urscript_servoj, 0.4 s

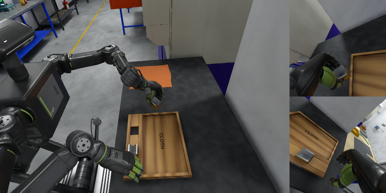R joints 82 77 -73 127 -116 77 -125, 440 -311 107, 0 -1 -100, 100 -6 1, 60, tips 15 9 124, 21 85 126, 4 85 126, -13 85 121, -28 87 109. L joints 92 12 -86 83 52 -103 97, 573 44 109, 4 3 -100, -84 -53 -5, 34, tips 15 -19 124, 21 -68 126, 4 -68 126, -13 -67 122, -27 -88 110. Torso joints 364. Base. Camera 543 -610 709, -3 76 -65, 100 -3 -8
servoj([1.4397, 1.3414, -1.2720, 2.2121, -2.0242, 1.3414, -2.1888]) # right
rq_move(95) # right
set_thumb([0.015, 0.009, 0.124]) # right
set_index([0.021, 0.085, 0.126]) # right
set_middle([0.004, 0.085, 0.126]) # right
set_ring([-0.013, 0.085, 0.121]) # right
set_little([-0.028, 0.087, 0.109]) # right
servoj([1.6059, 0.2134, -1.4969, 1.4563, 0.9013, -1.7896, 1.7000]) # left
rq_move(164) # left
set_thumb([0.015, -0.019, 0.124]) # left
set_index([0.021, -0.068, 0.126]) # left
set_middle([0.004, -0.068, 0.126]) # left
set_ring([-0.013, -0.067, 0.122]) # left
set_little([-0.027, -0.088, 0.110]) # left
set_torso([0.364])
set_base([0.000, 0.000, 0.0000])

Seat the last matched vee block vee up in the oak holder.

servoj([1.4398, 1.3690, -1.2674, 2.2024, -2.0047, 1.3215, -2.2178]) # right
set_index([0.021, 0.085, 0.125]) # right
set_middle([0.004, 0.085, 0.125]) # right
set_little([-0.028, 0.086, 0.109]) # right
servoj([1.6166, 0.1945, -1.5032, 1.6618, 0.9057, -1.7616, 1.6454]) # left
rq_move(203) # left
set_thumb([0.015, -0.045, 0.117]) # left
set_index([0.020, -0.053, 0.121]) # left
set_middle([0.004, -0.060, 0.123]) # left
set_ring([-0.012, -0.064, 0.121]) # left
set_little([-0.027, -0.089, 0.110]) # left
